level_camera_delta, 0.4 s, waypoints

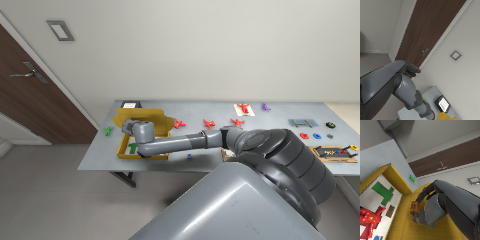R -235 529 371, 2 84 55, -97 -12 22, 15, tips 16 24 123, 25 66 125, 6 45 63, -13 42 57. L -525 217 128, 43 45 78, 90 -14 -41, 96, tips 17 13 122, 29 -106 123, 6 -107 125, -18 -107 121. Base. Head -35 50. Camera 645, 0 77 64, 100 0 0

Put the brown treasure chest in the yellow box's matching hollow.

R501519501500499501485t502512497i499489497m500500500r500499501 L500500500 B500500500
